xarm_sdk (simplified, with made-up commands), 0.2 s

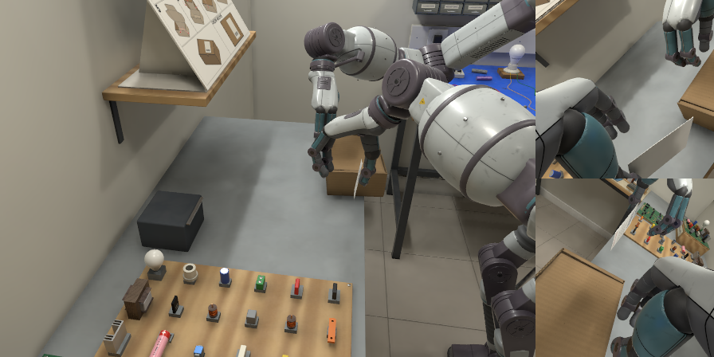R 624 -56 911, -1 -1 -100, -1 100 -1, 25, tips 22 36 153, 30 81 154, 6 81 154. L 566 199 963, 0 0 -100, -93 37 0, 62, tips 21 -15 153, 30 -98 154, 6 -99 154. Base. Camera 580 1011 1467, 16 -82 -55, -98 -18 -1
right.set_servo_cartesian([623.5, -56.1, 911.0, -179.7, -0.4, -179.2])
right.set_gripper_position(180)
right.move_thumb(21.6, 35.5, 152.9)
right.move_index(29.9, 81.2, 154.1)
right.move_middle(5.7, 81.2, 154.4)
left.set_servo_cartesian([566.2, 199.2, 963.4, -179.8, -0.1, -111.4])
left.set_gripper_position(445)
left.move_thumb(21.2, -15.5, 153.4)
left.move_index(30.2, -97.6, 154.4)
left.move_middle(5.6, -98.7, 154.1)
base.move(0.0, 0.0, 0.0)

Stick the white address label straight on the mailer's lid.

right.set_servo_cartesian([623.5, -56.1, 910.7, -179.7, -0.4, -179.2])
right.set_gripper_position(183)
right.move_thumb(21.7, 35.1, 153.0)
right.move_middle(5.7, 81.5, 154.5)
left.set_servo_cartesian([566.2, 199.2, 962.4, -179.7, -0.1, -111.4])
left.set_gripper_position(452)
left.move_thumb(21.2, -14.6, 153.4)
left.move_index(30.2, -97.2, 154.4)
base.move(0.1, 0.1, 0.0)
